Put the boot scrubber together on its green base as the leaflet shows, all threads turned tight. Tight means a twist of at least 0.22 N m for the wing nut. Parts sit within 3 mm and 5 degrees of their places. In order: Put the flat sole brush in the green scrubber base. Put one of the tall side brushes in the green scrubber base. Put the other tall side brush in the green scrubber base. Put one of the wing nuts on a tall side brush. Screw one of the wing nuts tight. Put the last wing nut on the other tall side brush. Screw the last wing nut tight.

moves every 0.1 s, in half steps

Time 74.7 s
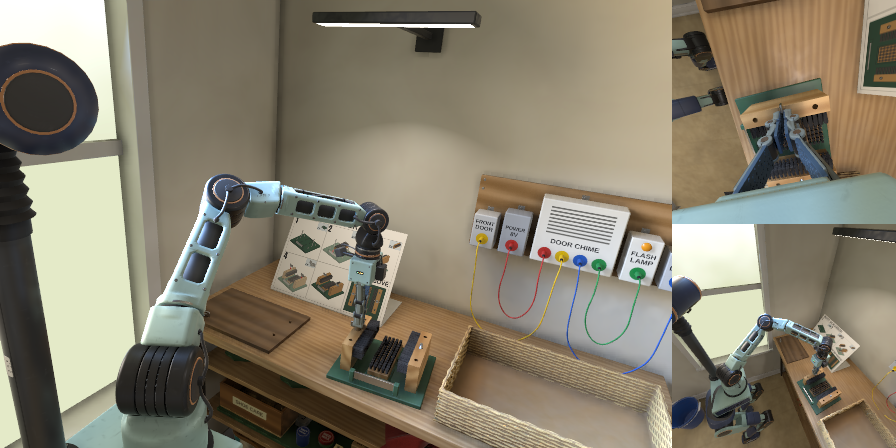C519 R526645485499600499539501592003e445563455

R503498502501508498500
hold
hold
R500500500500500500500
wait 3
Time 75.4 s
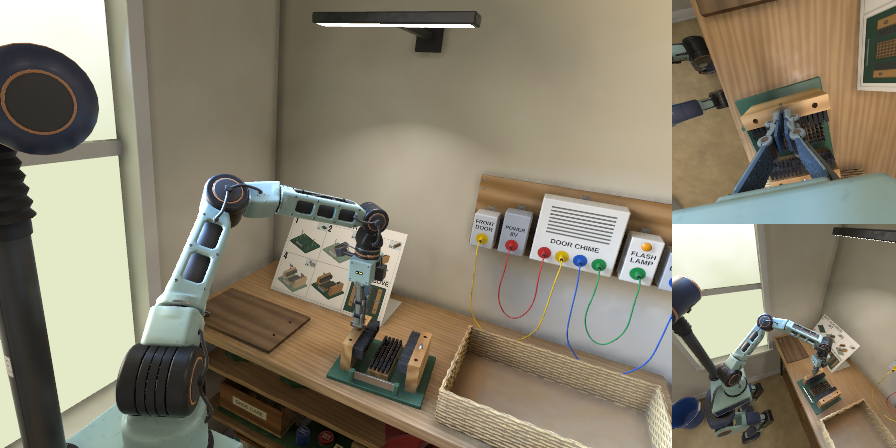C519 R526645485499600499541501591003e445563455

R500500500500500500514
hold
hold
hold
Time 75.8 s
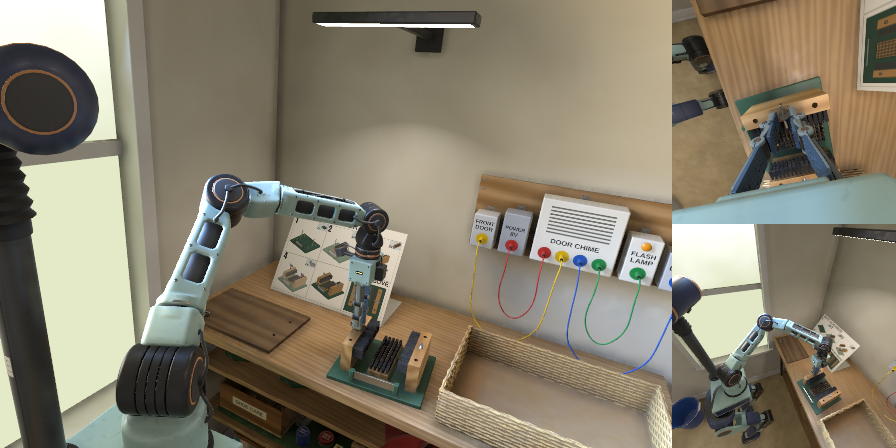C519 R526645485499600499541501591020e445563455

hold
hold
R499474502501496498534
R492448507501488498500
R462444516500474500500
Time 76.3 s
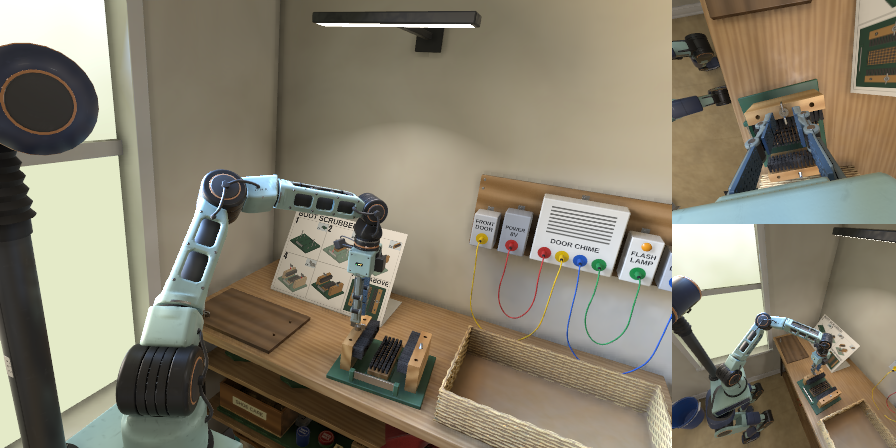C519 R524638486500600500535500594039e444560453

R430456524500462500500e449470478
R411476529500464500500
R405492530500472500500
R404504531499476502500
